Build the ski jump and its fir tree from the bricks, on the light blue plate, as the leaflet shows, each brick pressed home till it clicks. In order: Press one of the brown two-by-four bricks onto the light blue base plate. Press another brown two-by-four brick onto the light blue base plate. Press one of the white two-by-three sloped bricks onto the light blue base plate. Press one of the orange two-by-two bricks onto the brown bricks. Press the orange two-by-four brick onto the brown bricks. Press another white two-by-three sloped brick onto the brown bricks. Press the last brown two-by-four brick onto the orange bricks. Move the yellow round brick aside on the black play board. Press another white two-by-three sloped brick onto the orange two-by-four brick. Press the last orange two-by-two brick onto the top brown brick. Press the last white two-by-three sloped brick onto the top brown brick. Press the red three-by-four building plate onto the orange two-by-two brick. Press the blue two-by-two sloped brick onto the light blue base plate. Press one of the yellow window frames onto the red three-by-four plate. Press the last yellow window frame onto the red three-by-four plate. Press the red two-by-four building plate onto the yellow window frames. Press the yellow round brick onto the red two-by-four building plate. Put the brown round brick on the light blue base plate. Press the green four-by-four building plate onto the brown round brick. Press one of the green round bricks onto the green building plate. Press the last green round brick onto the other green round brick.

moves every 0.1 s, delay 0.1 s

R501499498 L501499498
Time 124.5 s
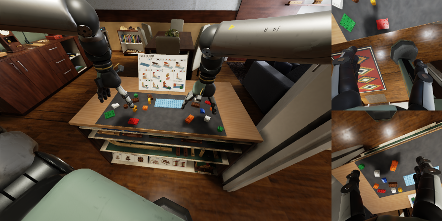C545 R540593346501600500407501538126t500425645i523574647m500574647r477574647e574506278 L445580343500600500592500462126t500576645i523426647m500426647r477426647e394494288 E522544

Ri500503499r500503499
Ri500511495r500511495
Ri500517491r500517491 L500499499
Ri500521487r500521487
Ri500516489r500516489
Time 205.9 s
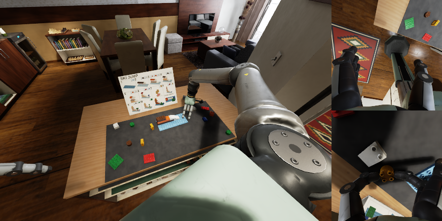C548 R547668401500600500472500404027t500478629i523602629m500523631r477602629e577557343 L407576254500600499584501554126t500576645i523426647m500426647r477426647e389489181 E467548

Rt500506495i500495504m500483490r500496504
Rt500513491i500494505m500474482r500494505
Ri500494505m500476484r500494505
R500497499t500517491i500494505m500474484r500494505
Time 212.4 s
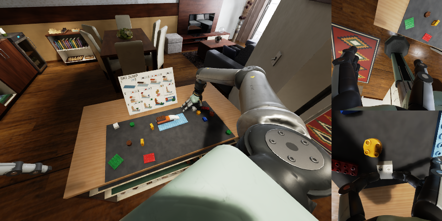C548 R558665403500600500402500478025t500476630i523595636m500518630r477594636e583558340 L407575254500600499584501554126t500576645i523426647m500426647r477426647e389489181 E467548

R474469484500521500500i500493504m500473484
R461469477499530500500i500493504r500496503
R455473473499536501500i500493504r500498501
R452479472499538501500i500493504r500499500e493493503
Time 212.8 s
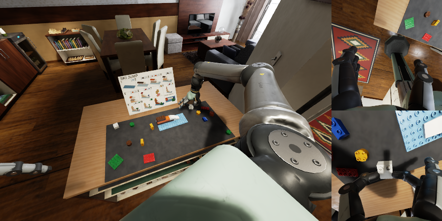C548 R545652396500600501401500513024t500476630i523586641m500518631r477588641e586555340 L407575254500600499584501554126t500576645i523426647m500426647r477426647e389489181 E467548

R453484472498538500500e484487507
R452487471498539500500e479484510
R453492471498538500500e476487510
R454497472499537501500e474492509
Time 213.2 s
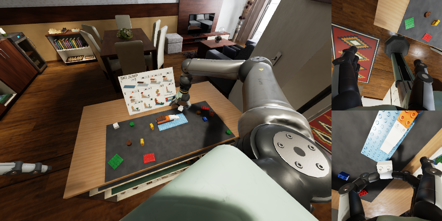C548 R521646383500600500429500570024t500476630i523581644m500518631r477583644e578549343 L407576255500600499584501554126t500576645i523426647m500426647r477426647e389489181 E467548

R457503474499536501500e473495509
R466510479499529500500
R479517487499517500500
R491517493499508501500
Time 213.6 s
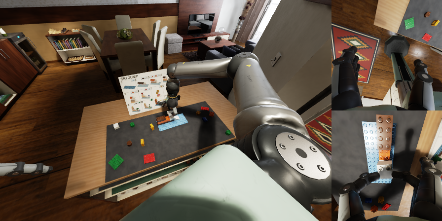C548 R507650375501600500461500592024t500476630i523580644m500518631r477583644e568550346 L407576255500600499584500554126t500576645i523426647m500426647r477426647e389489181 E467548

R498507498500503501500
hold
hold
R500499499
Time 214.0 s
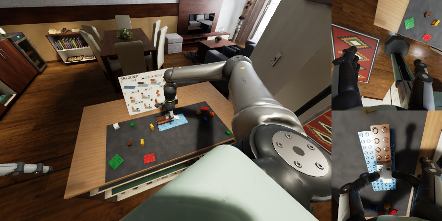C548 R506654374500600500466500594024t500476630i523580644m500518631r477583644e568552346 L407576254500600499584501554126t500576645i523426647m500426647r477426647e389489181 E467548

R499500498500500499500
R499503498499500498500
R499504498499499498500
R500504498
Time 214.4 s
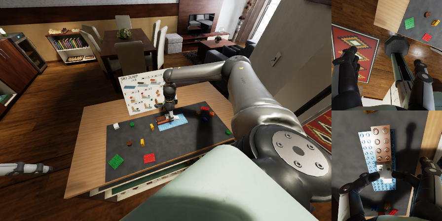C548 R506655374502600499465502594024t500476630i523580644m500518631r477583644e566552347 L407576255500600499584500554126t500576645i523426647m500426647r477426647e389489181 E467548

R500503498500500499500
R500501498
hold
R500501499
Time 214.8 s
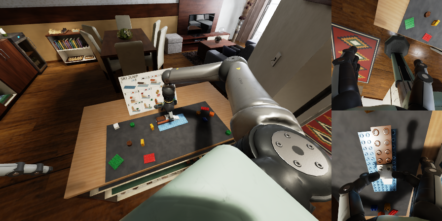C548 R505656373503600499465502594025t500476630i523580644m500518631r477583644e565552347 L407576255500600499584500554126t500576645i523426647m500426647r477426647e389489181 E467548

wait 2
R500505499
R500508499
R500511499
R500513499
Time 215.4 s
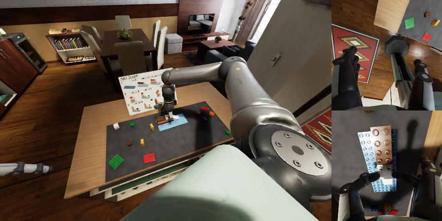C548 R505657374503600499465502594025t500476629i523580644m500519631r477583644e564553348 L407576255500600500584500554126t500576645i523426647m500426647r477426647e389489182 E467548

R500511499i500498500m500472481r500506496
hold
hold
R500505499
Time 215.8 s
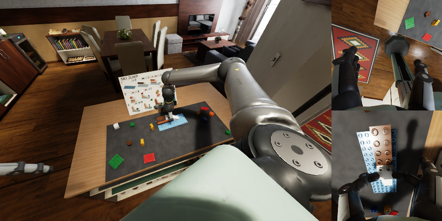C548 R505657374503600499465502594025t500475628i523578645m500518629r477583644e564554348 L407577255500600500584500554126t500576645i523426647m500426647r477426647e389489183 E467548

R500501498t500515493m500478488r500504497
R500500498t500505498m500492497r500501499
Rt500500499m500499500r500501500
Rt500499499m500501500r500501499
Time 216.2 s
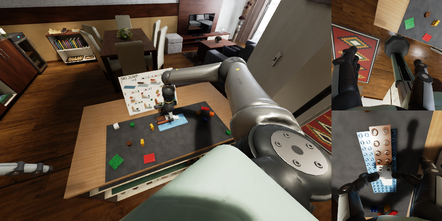C548 R505657373503600499465502594025t500475629i523578644m500518630r477581645e564553347 L407576255500600499584501554126t500576645i523426647m500426647r477426647e389489181 E467548

hold
Rt500498500m500502500r500501500
R501500499t500497500i500504498m500505500r500502499
Rt500495501i500510495m500509501r500507496
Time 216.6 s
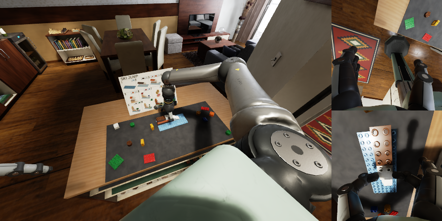C548 R505657373503600499465502594029t500473628i523579644m500520630r477583643e565553347 L407576254500600499584500554126t500576645i523426647m500426647r477426647e389489181 E467548

Rt500497501i500516491r500512492
Rt500499501i500513492m500504501r500513491
Ri500511493r500508494
Ri500508494r500506495
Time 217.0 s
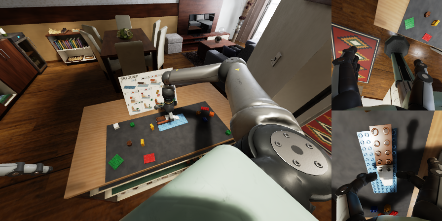C548 R505657373503600499465502594039t500471629i523595635m500527631r477596635e565553347 L407576254500600499584500554126t500576645i523426647m500426647r477426647e389489181 E467548

R500497499i500507494m500501500r500506495
R501488499t500497500m500503500r500506495
R505479500500501500500e505488499
R519475503500505500500i500502499
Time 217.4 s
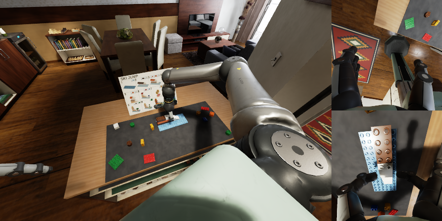C548 R506652373503600499466502594042t500469629i523601630m500529631r477602630e566550347 L407576254500600499584500554126t500576645i523426647m500426647r477426647e389489181 E467548

R534475505500509500500t500499500
R549481508500514501500
R556490510500515501500
R559496511500516500500
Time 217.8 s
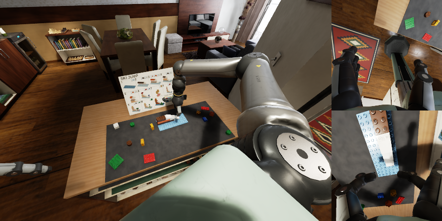C548 R525644377502600499483501599044t500468629i523603629m500530631r477602629e583548341 L407576254500600499584500554126t500576645i523426647m500426647r477426647e389489181 E467548

R559499511500517500500e536501481
R559501511500517500500e532501481
R558503511501516500500
R559505511501516500500
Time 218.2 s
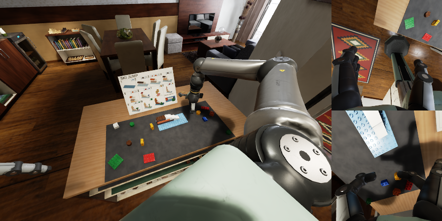C548 R555644383501600499512501599044t500468629i523603629m500530631r477602629e598549332 L407575255500600499584500554126t500576645i523426647m500426647r477426647e389489181 E467548

R559508510501516500500
R558510511501516500500
R556512511500516500500
R551514510500515500500
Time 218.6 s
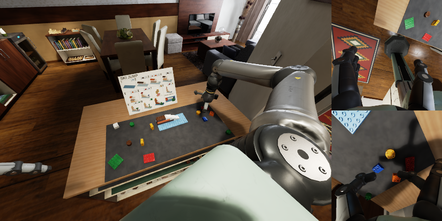C548 R580650388500600499536501593044t500468629i523603629m500530631r477602629e606552325 L407575255500600499584501554126t500576645i523426647m500426647r477426647e389489181 E467548

R545516508501513500500
R532516505501509500500
R521515502501506500500
R508508501
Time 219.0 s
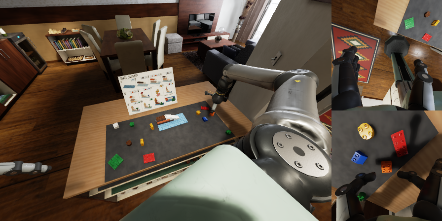C548 R592657390500600499547501588044t500468629i523603629m500530631r477602629e607554324 L407575255500600499584501554126t500576645i523426647m500426647r477426647e389489181 E467548

R502502499
hold
hold
R500500497
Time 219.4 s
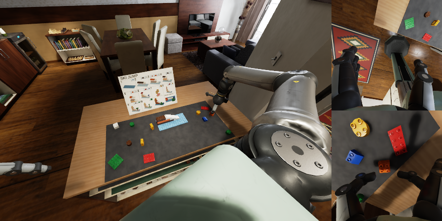C548 R593657390500600500547500588044t500468629i523603629m500530631r477602629e607554324 L407575255500600499584501554126t500576645i523426647m500426647r477426647e389489181 E467548

R500502496
R501505495
R501508495500499499500
R500512496
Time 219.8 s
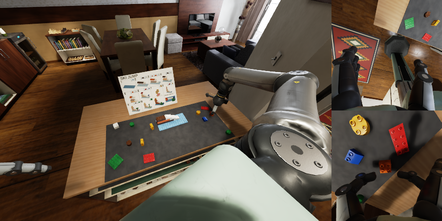C548 R593660389500600500546500589044t500468629i523603629m500530631r477602629e608555324 L407575255500600499584501554126t500576645i523426647m500426647r477426647e389489181 E467548

R499515497t500503500m500498500
R500512498t500507500m500495500e495499505
R500508499t500510500m500491500
R499503500t500512500m500489500
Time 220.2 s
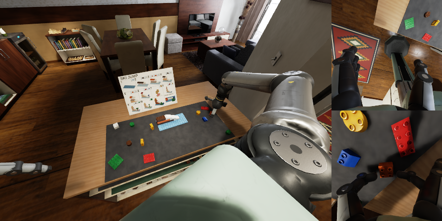C548 R593666389501600500546500589034t500474629i523603629m500525631r477602629e606555325 L407576255500600499584501554126t500576645i523426647m500426647r477426647e389489181 E467548

Rm500489500
Rt500505500m500495500
Rt500498498i500499501m500494496r500499501
Ri500498502r500498502
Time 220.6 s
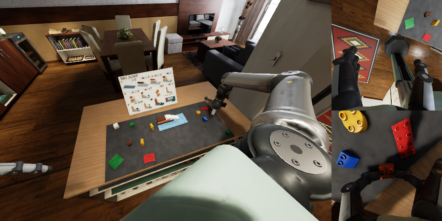C548 R593666389501600500546500589025t500477630i523602630m500520631r477602630e606555326 L407576255500600499584501554126t500576645i523426647m500426647r477426647e389489181 E467548

R500498498i500497502
R497487497500498500500t500504498i500497502m500493498r500498502
R491476497501494500500i500498502r500498502
R475470493501484500500t500506498i500496503r500498502
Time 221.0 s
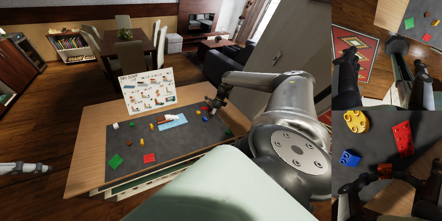C548 R591661388500600500542499591025t500476629i523599632m500518630r477600632e608554323 L407576255500600499584501554126t500576645i523426647m500426647r477426647e389489181 E467548

R459469489500473500500t500507497i500495504m500492497r500498502
R448472488500466500500i500497502m500490496
R441477487500462499500t500507497i500497502m500489495r500498501
R441482486500461499500t500508497i500497502m500488495r500499501
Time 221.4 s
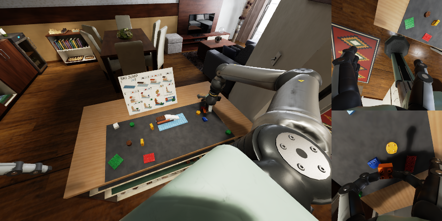C548 R567649383500600501488499599025t500476629i523594636m500519631r477597634e607552325 L407576255500600499584501554126t500576645i523426647m500426647r477426647e389489181 E467548

R441485486500461500500t500508496i500497502m500487494r500498501e480492517
R442488486500462500500t500509496i500497502r500496503e476491520
R440489486500461500500m500486493r500497502e471491522
R442491486500462500500t500510495i500498502m500485492r500496503e467492522
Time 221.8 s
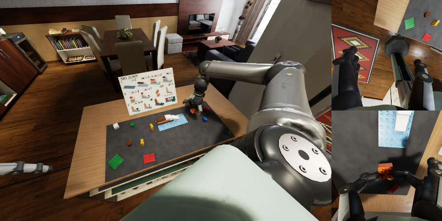C548 R541644378500600500434500575025t500476629i523591638m500519631r477594636e597548333 L407576255500600499584501554126t500576645i523426647m500426647r477426647e389489181 E467548

R442492486500462500500e463492522
R442494486500462500500t500511495i500497501m500483492r500497502e460491521
R440496485500461500500t500511494i500499500m500483491
R441497486501461500500t500512494i500499500m500482490r500498501
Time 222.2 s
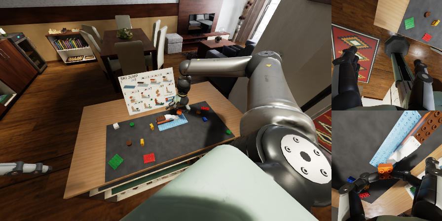C548 R518642373501600500405501532025t500476629i523588639m500519631r477590639e580544342 L407575254500600499584501554126t500576645i523426647m500426647r477426647e389489181 E467548

R442498487500462501500i500498501m500481490r500498501
R444502487500463501500t500513493m500480489r500497502
R450506488500467500500e451497509
R465511492500477500500t500514493i500498502m500479488r500497502
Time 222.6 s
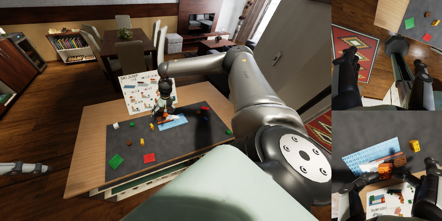C548 R492643367501600500404500474025t500476629i523587640m500519631r477588640e559542348 L407575254500600499584501554126t500576645i523426647m500426647r477426647e390488181 E467548

R478513495501486501500
R491510497501493501500t500515492i500497502m500478487
Ri500498501m500477486r500498501
hold
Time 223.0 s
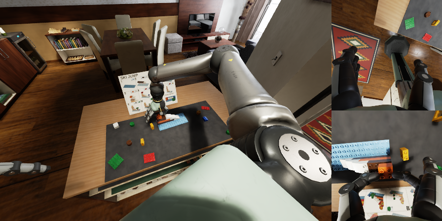C548 R488647367500600500406500465025t500476629i523584642m500519631r477585642e553543348 L407574254500600499584501554126t500576645i523426647m500426647r477426647e390489180 E467548

Rt500516491i500498501m500476485r500498501
hold
Rt500517490i500497501m500474484r500497501
hold
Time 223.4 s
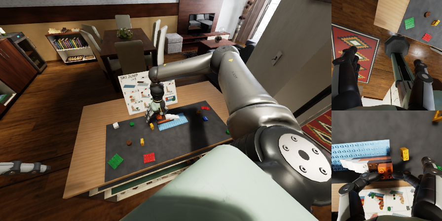C548 R488647367500600500406500465025t500476630i523582643m500519631r477583643e554544348 L407575254500600499584500554126t500576645i523426647m500426647r477426647e390489181 E467548

R502500499t500518489i500498501m500473482r500497501
hold
Rt500519489i500498501m500472481r500497501
R500499499
